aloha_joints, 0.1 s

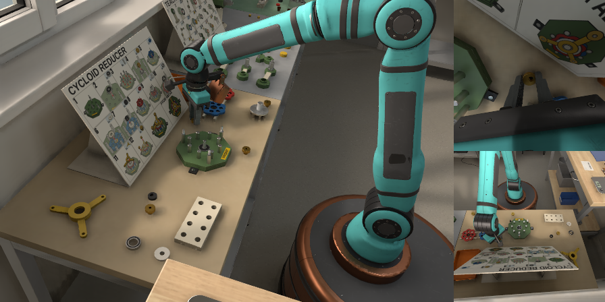R joints 10 13 107 0 60 128, 725 -116 748, 0 0 -100, 67 -75 0, 23. Camera 461 851 1465, 11 -76 -64, -97 -23 10
[0.173, 0.220, 1.875, 0.002, 1.045, 2.238, 0.21]

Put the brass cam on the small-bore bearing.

[0.138, 0.173, 1.876, 0.002, 1.092, 1.916, 0.00]
